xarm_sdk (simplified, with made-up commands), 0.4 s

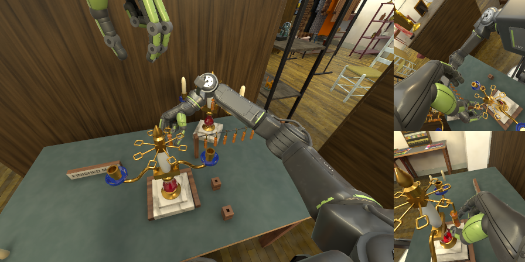R 449 -29 222, -66 26 -71, 37 93 -1, 10, tips 17 29 124, 16 65 125, 7 45 64, -10 43 56, -22 42 51. L 383 2 507, 0 0 -100, 36 93 0, 36, tips 15 -21 124, 24 -72 125, 6 -73 125, -10 -40 66, -21 -39 60. Base. Head -15 42. Camera 104 -22 572, 72 -19 -67, -26 -97 0
right.set_servo_cartesian([448.7, -29.1, 222.3, -179.6, -44.9, 157.9])
right.set_gripper_position(92)
right.move_thumb(16.6, 29.3, 124.0)
right.move_index(16.1, 64.7, 124.8)
right.move_middle(6.7, 44.6, 63.6)
right.move_ring(-10.1, 42.6, 56.0)
right.move_little(-22.0, 41.8, 50.9)
left.set_servo_cartesian([382.8, 2.0, 506.6, -179.8, -0.1, 158.7])
left.set_gripper_position(321)
left.move_thumb(15.1, -21.1, 124.3)
left.move_index(23.6, -71.9, 125.0)
left.move_middle(6.5, -72.6, 125.1)
left.move_ring(-9.8, -40.1, 66.1)
left.move_little(-21.4, -39.2, 59.8)
base.move(0.0, 0.0, 0.0)
head.move(-15.0, 41.9)

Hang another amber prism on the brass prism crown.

right.set_servo_cartesian([455.1, -32.0, 224.4, -179.6, -44.9, 157.9])
right.set_gripper_position(173)
right.move_thumb(15.7, 22.6, 124.0)
right.move_index(15.1, 70.7, 124.8)
right.move_middle(6.7, 43.9, 73.7)
right.move_ring(-10.1, 40.6, 62.0)
right.move_little(-20.6, 38.8, 59.4)
left.set_servo_cartesian([382.6, 1.8, 506.7, -179.9, -0.1, 158.7])
left.set_gripper_position(323)
left.move_thumb(15.1, -21.3, 124.2)
left.move_index(23.6, -71.8, 125.1)
left.move_middle(6.5, -72.5, 125.2)
left.move_ring(-9.9, -40.1, 66.3)
left.move_little(-21.2, -39.2, 59.8)
base.move(-0.1, 0.0, 0.0)
